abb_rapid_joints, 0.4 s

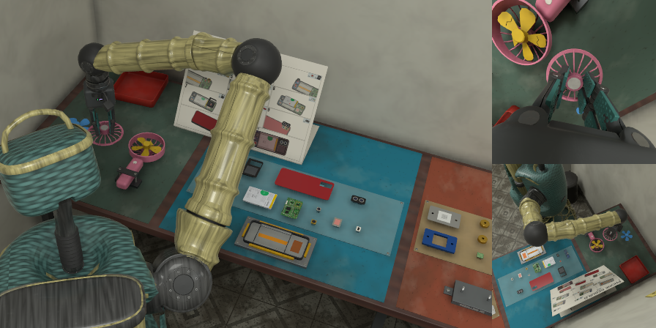R joints 137 29 50 108 -53 -70 57, 674 -83 97, 0 -2 -100, 0 100 -2, 27. Torso joints 403. Base. Camera -806 -107 1388, 69 -19 -70, -21 -98 6
MoveAbsJ [137.5,28.8,50.0,108.1,-53.3,-70.2,57.5], vmax, fine, tool0;
g_MoveTo 26.9;
Set_torso [402.5];
Set_base [0.0,0.0,0.0];

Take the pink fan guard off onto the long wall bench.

MoveAbsJ [134.1,27.2,48.4,109.3,-56.3,-65.1,59.7], vmax, fine, tool0;
g_MoveTo 0.3;
